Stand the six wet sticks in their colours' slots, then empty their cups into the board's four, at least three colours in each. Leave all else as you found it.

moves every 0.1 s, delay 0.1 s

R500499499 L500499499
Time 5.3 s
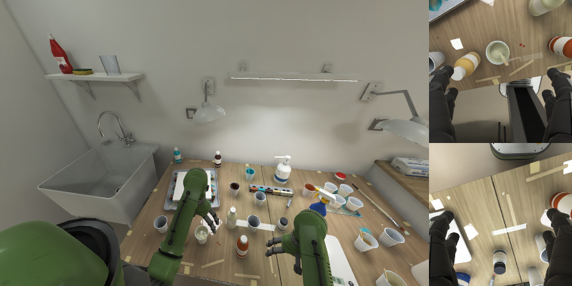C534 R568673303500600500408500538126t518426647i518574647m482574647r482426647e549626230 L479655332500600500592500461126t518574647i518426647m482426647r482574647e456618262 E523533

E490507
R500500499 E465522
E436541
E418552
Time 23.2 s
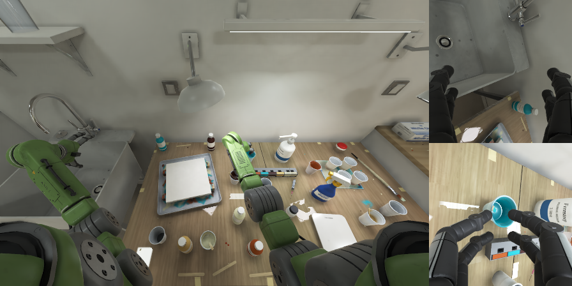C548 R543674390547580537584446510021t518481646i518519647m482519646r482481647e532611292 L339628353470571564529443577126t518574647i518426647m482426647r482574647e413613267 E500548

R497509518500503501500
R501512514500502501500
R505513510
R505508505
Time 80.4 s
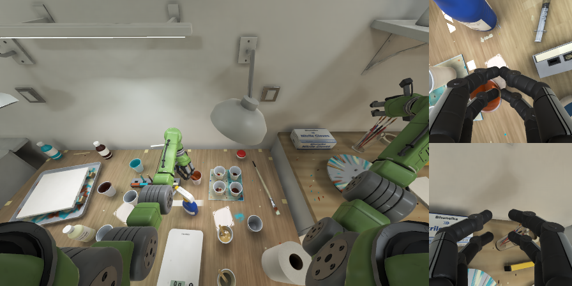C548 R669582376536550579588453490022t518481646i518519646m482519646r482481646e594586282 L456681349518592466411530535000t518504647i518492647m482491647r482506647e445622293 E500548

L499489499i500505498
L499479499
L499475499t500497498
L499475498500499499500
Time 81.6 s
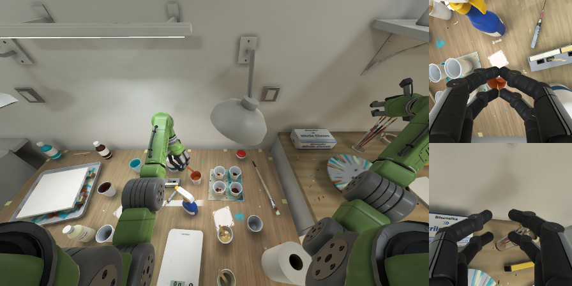C548 R669582376536550579588453490022t518481646i518519646m482519646r482481646e594586282 L450653348522594475408529525000t518504646i518492646m482491647r482506647e440603285 E500548

L461486492511478500500
L462489493510478500500
L467493494508481500500t500498498
L472496495506484500500
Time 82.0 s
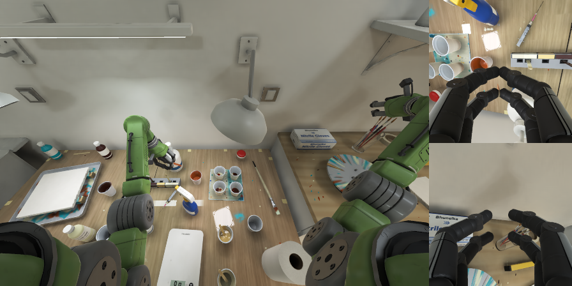C548 R670582376536550579588453490022t518481646i518519646m482519646r482481646e595586283 L434648346527596499404527499000t518504646i518492646m482491647r482506647e436608274 E500548

L468497494505481499500t500498499
L459497493505476499500
L452498492503472498500
L450499491500471497500t500497499i500503499
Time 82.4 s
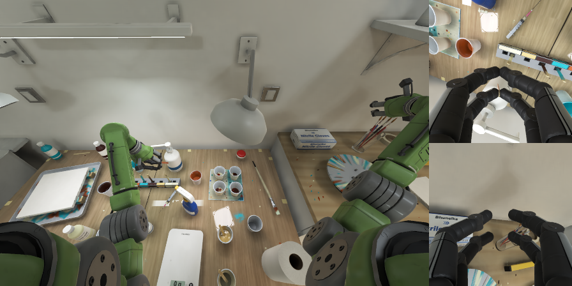C548 R669582376536550579588453490022t518481646i518519646m482519646r482481646e594586282 L416646344526595516411530466000t518505646i518492646m482491647r482506647e431611268 E500548

L456500492498475496500
L464500495497479496500
L469501496495481496500
L469501496494482496500
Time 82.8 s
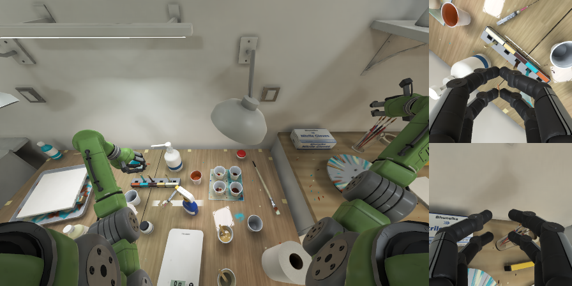C548 R670582376536550579588453490022t518481646i518519646m482519646r482481646e595586283 L401646342525595521427533440000t518505646i518492646m482491647r482506647e426609268 E500548

L466503495492480495500
L464505494490479494500
L466506495489480494500
L469507496490482494500
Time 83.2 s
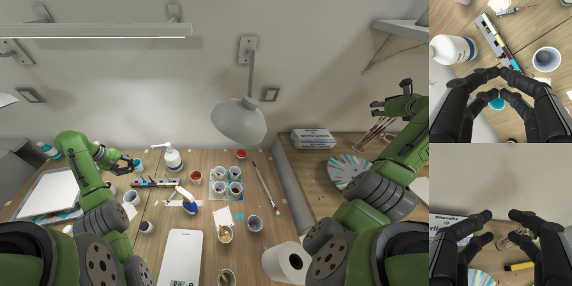C548 R670582376536550579588453490022t518481646i518519646m482519646r482481646e595586282 L387648340528595516452528417000t518505646i518492646m482491647r482506647e416603273 E500548

L470510496490483494500
L470513496489482494500
L472515496489483494500
Re500499501 L476515497490486495500e475494515
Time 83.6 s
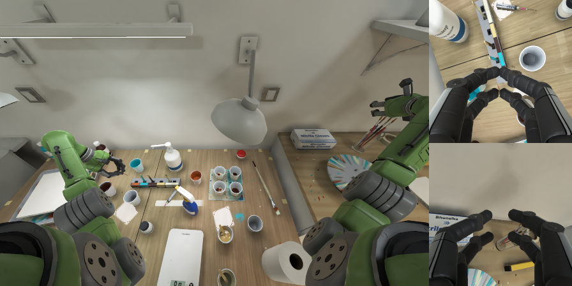C548 R670582376536550579588453490022t518481646i518519646m482519646r482481646e595586282 L373654339536593507481515403000t518505646i518492646m482491647r482506647e405597279 E500548

L479514497491488496500
R500499499 L481513497492489496500
L484510497493490496500
L488509497494492497500
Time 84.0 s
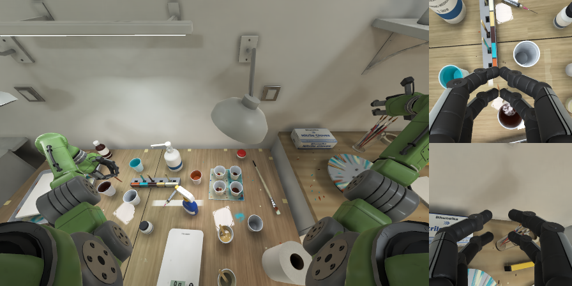C548 R670581376536550579588453490022t518481646i518519646m482519646r482481646e595585282 L366658338541591502496504400000t518505646i518492646m482491647r482506647e395593285 E500548

L493505498
hold
hold
hold
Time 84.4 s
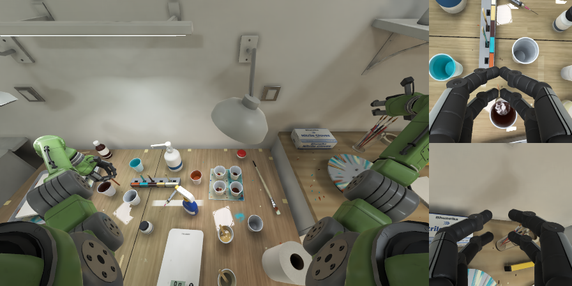C548 R670581376536550579588453490022t518481646i518519646m482519646r482481646e595585282 L363661337543590500502500400000t518505646i518492646m482491647r482506647e393592286 E500548

hold
hold
hold
L500500500t500498499
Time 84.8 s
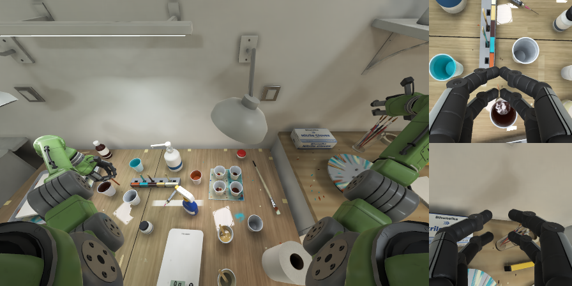C548 R670581376536550579588453490022t518481646i518519646m482519646r482481646e595585282 L363660337543591501501500400000t518505646i518492646m482491647r482506647e393592286 E500548

hold
hold
hold
L510500504499499500500
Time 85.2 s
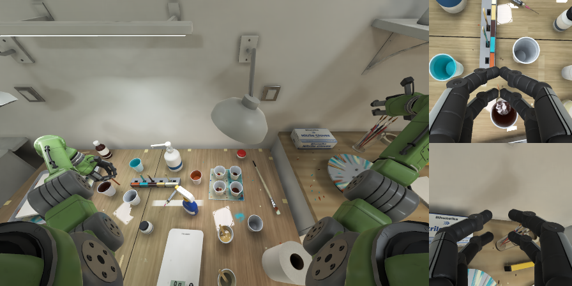C548 R670581376536550579588453490022t518481646i518519646m482519646r482481646e595585282 L363661338543590501501500400000t518505646i518492646m482491647r482506647e393592286 E500548

L521500510
L528501515498500500500
L530501516498500500500
L529502515498500499500
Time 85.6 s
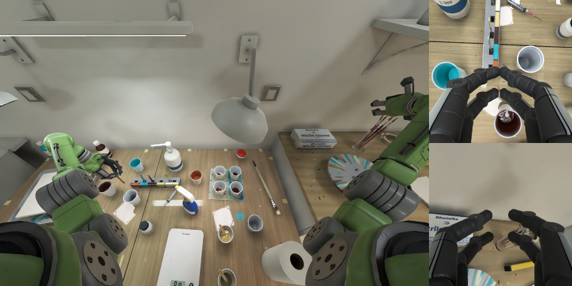C548 R670581376536550579588453490022t518481646i518519646m482519646r482481646e595585282 L372661343542591499502498400000t518505646i518492646m482491647r482506647e399593289 E500548

L525505513498500499500
L515510508
L506514502
L501516499
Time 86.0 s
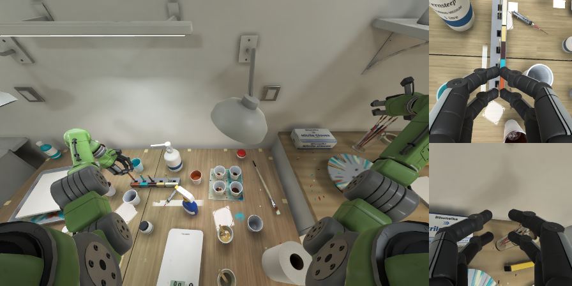C548 R670581376536550579588453490022t518481646i518519646m482519646r482481646e595585282 L381665347543590496502495400000t518505646i518492646m482491647r482506647e402595291 E500548

L500517499
L499515499
L500513499
L500507499
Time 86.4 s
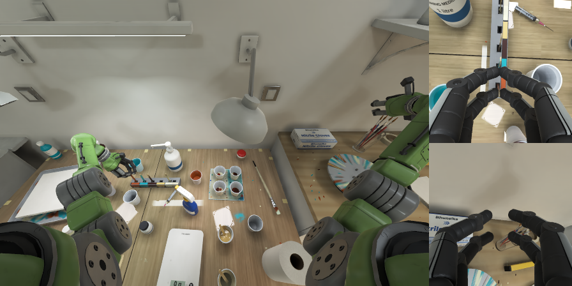C548 R670581376536550579588453490022t518481646i518519646m482519646r482481646e595585282 L381672348543590497502495400000t518505646i518492646m482491647r482506647e402598292 E500548

hold
hold
hold
hold
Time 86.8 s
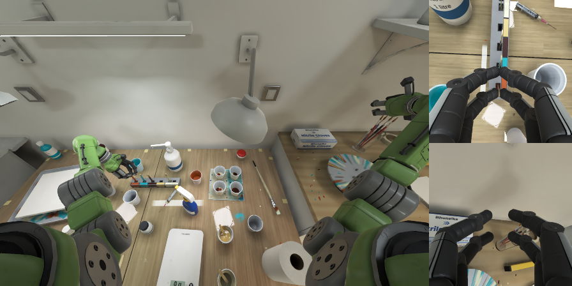C548 R670581376536550579588453490022t518481646i518519646m482519646r482481646e595585282 L381673348543590497502495400000t518505646i518492646m482491647r482506647e402598292 E500548

hold
Lt500499499i500502499m500504498r500496498
Lt500506500i500496500m500499499r500503499
Lt500513501i500490501m500492500r500511500
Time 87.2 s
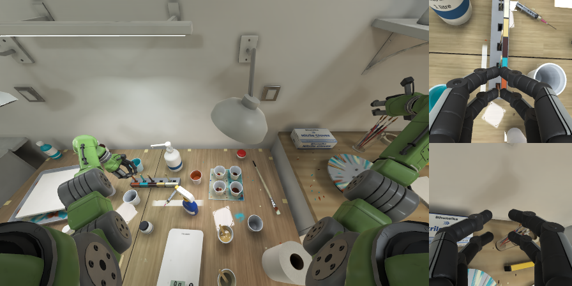C548 R670581376536550579588453490022t518481646i518519646m482519646r482481646e595585282 L381673348543590497502495400000t518506646i518491646m482491647r482506647e402598292 E500548

Lt500515501i500488501m500490500r500513500
Lt500510500m500491500r500511500
Lr500506500
Li500499500m500498500
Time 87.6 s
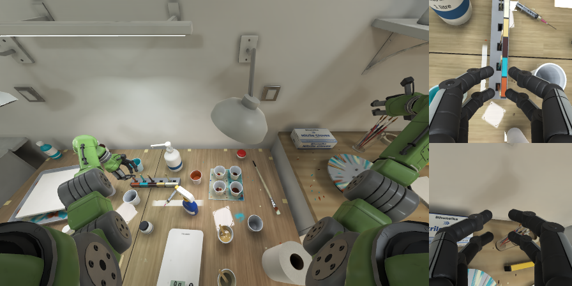C548 R670581376536550579588453490022t518481646i518519646m482519646r482481646e595585282 L381673348543590497502495400024t518520646i518480647m482482646r482518646e402598292 E500548

hold
hold
Lt500499500
hold
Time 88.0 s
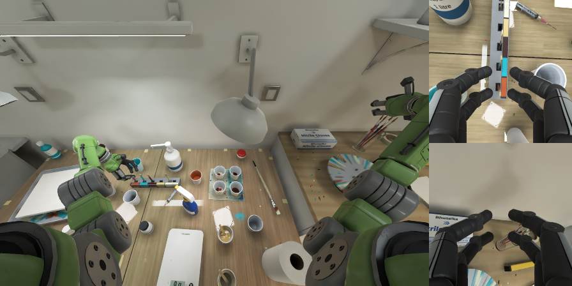C548 R670581376536550579588453490022t518481646i518519646m482519646r482481646e595585282 L381673348543590497502495400024t518520646i518480647m482481647r482519647e402598292 E500548

hold
L496489499
L492477499
L490467499
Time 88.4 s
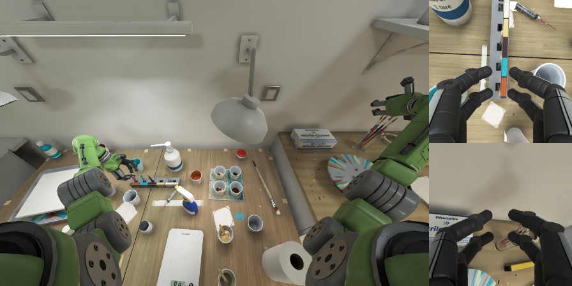C548 R670581376536550579588453490022t518481646i518519646m482519646r482481646e595585282 L380670348543590497502496400023t518519646i518480647m482481647r482519647e401595292 E500548

L491464499
L494466499
L498473499
L500485499
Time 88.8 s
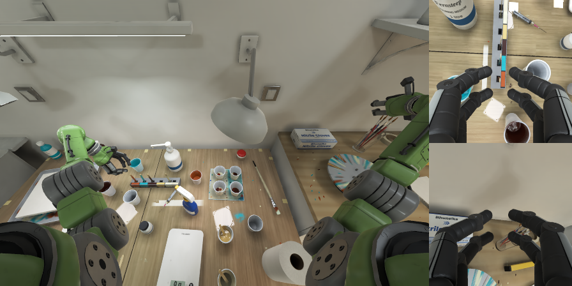C548 R670581376536550579588453490022t518481646i518519646m482519646r482481646e595585282 L377656348543590497502496400023t518519646i518480647m482481647r482519647e400587292 E500548

hold
L500499498
hold
hold
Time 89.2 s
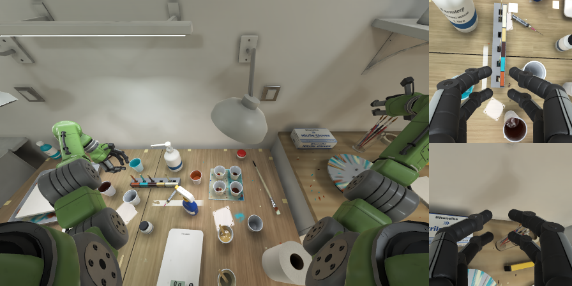C548 R670581376536550579588453490022t518481646i518519646m482519646r482481646e595585282 L376653348543590497502495400023t518519646i518480647m482481647r482519647e400586292 E500548

hold
B494501500
B482502500
B469504500
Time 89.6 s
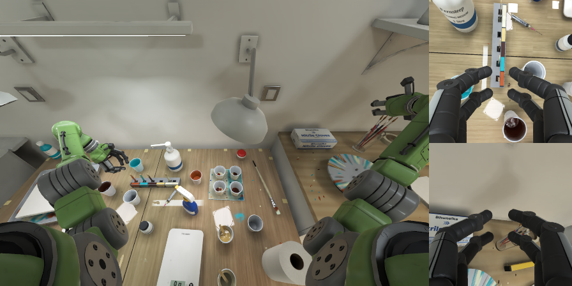C549 R670582376536551578588453490022t518481646i518519646m482519646r482481646e595585279 L376653347543590496502495400023t518519646i518480647m482481647r482519647e399586289 E500548

B458506500
B449507501
B442508501
B438509501
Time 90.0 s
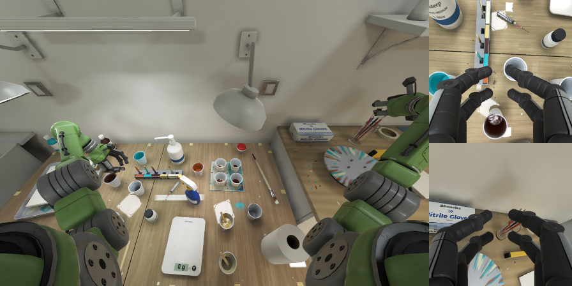C548 R670581375536550579588453490022t518481646i518519646m482519646r482481646e594585278 L376653347543590497502495400023t518519646i518480647m482481647r482519647e399586287 E500548

B437509500
B438508500
B441508500
B447507501
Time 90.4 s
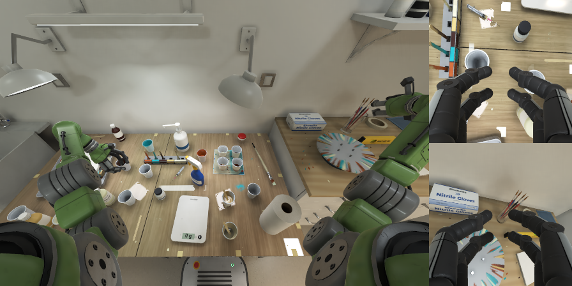C548 R670581377536550579588453490022t518481646i518519646m482519646r482481646e595585280 L377653348543590497502495400023t518519646i518480647m482481647r482519647e399586289 E500548

B455506501
B465505500
B477503500
B489501500
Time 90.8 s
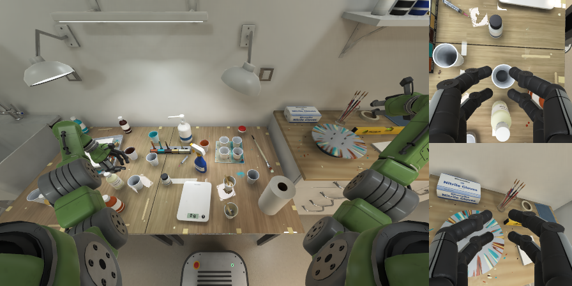C548 R670580377536550579588453490022t518481646i518519646m482519646r482481646e595585285 L377653349543590497502496400023t518519646i518480647m482481647r482519647e400586295 E500548

hold
hold
hold
hold
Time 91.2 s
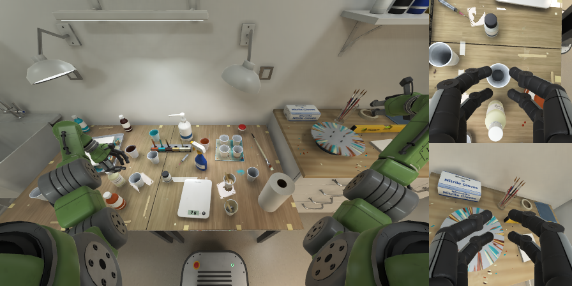C548 R670582377536551578588453490022t518481646i518519646m482519646r482481646e595584281 L376654348543590496502495400023t518519646i518480647m482481647r482519647e399586291 E500548

hold
hold
hold
hold
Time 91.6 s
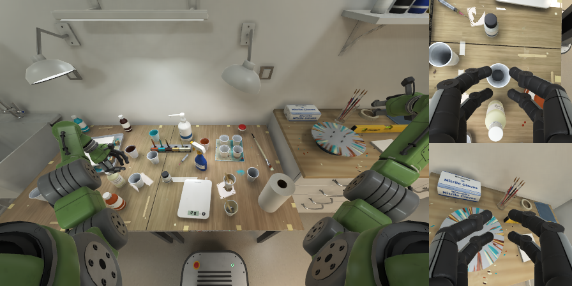C548 R670581376536550579588453490022t518481646i518519646m482519646r482481646e595585283 L377653348543590497502495400023t518519646i518480647m482481647r482519647e400586292 E500548

hold
hold
R500502498e500503501 L500503498e500504501
R500509497e500511501 L500510497e500511501
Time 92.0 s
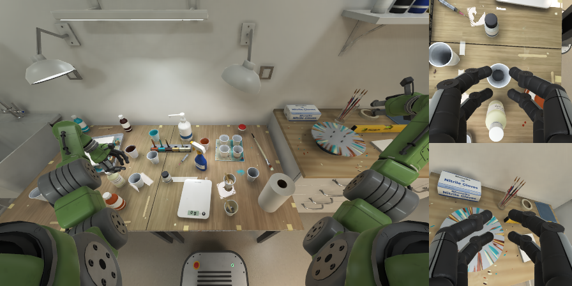C548 R670581376536550579588453490022t518481646i518519646m482519646r482481646e595585282 L376653348543590497502495400023t518519646i518480647m482481647r482519647e400587291 E500548

R500518497e500518501 L500518498e500518501
R499524499e499523500 L500524499e499523502
R499526500e499524501 L500526500e499525502
R500524500e500523501 L500524499e500524501
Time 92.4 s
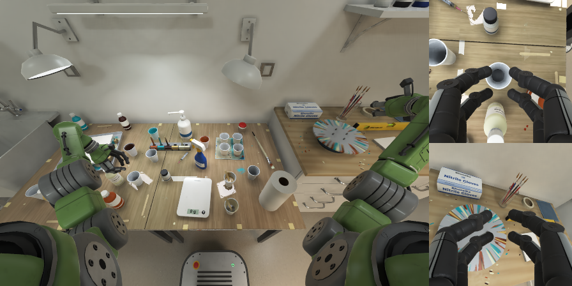C548 R670583376536550579588453490022t518481646i518519646m482519646r482481646e595585282 L377655348543590497502495400023t518519646i518480647m482481647r482519647e399587292 E500548

R500521498e500522501 L500521499e500522501
R500517497e501520501 L500517498e500520501
R500510498e501514502 L500510498e500514501
hold
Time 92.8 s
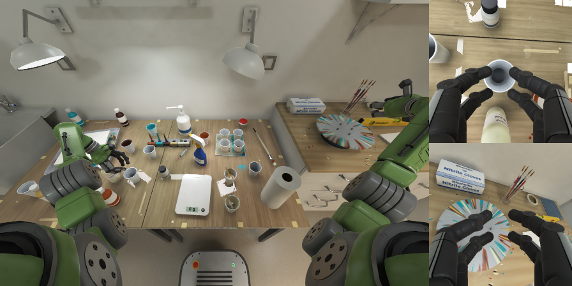C548 R670582376536550579588453490022t518481646i518519646m482519646r482481646e595585282 L376654348543590497502495400023t518519646i518480647m482481647r482519647e400587292 E500548

L500500499
hold
hold
hold
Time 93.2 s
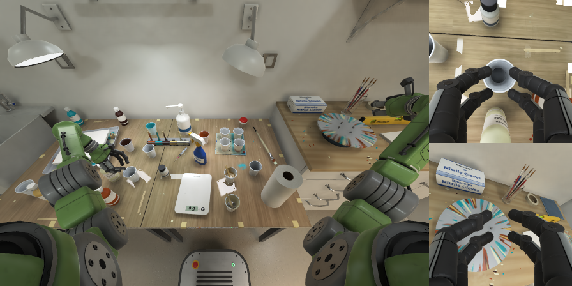C548 R670581376536550579588453490022t518481646i518519646m482519646r482481646e595585282 L376654348543590497502495400023t518519646i518480647m482481647r482519647e400587292 E500548

L511495503499498500500e506504501
L523489507498495499500e513507502
L535483512496493499500e518505503
L544479515495492498500e522502505
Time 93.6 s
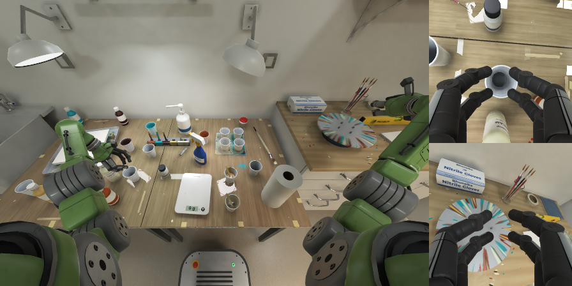C548 R670581376536550579588453490022t518481646i518519646m482519646r482481646e595585282 L385649351544590497509492401023t518519646i518480647m482481647r482519647e405589292 E500548

Re500500501 L551479515495491498500e525503504
L553482512495490497500e525507502
L547486508495491497500e522507500
L538491504495493498500e517505501
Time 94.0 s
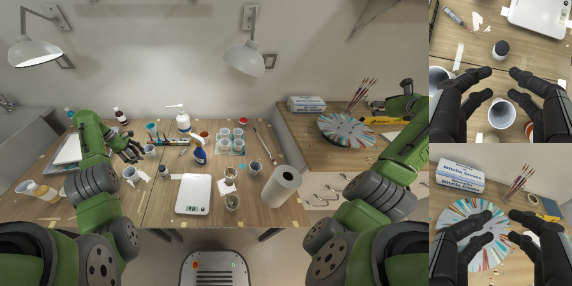C548 R670582376536550579588453490022t518481646i518519646m482519646r482481646e595585282 L406642357546589496522485404023t518519646i518480647m482481647r482519647e415591292 E500548

L531494501496494498500e514504500
L530496500497494498500
L538496498496493498500
L546497496495491498500
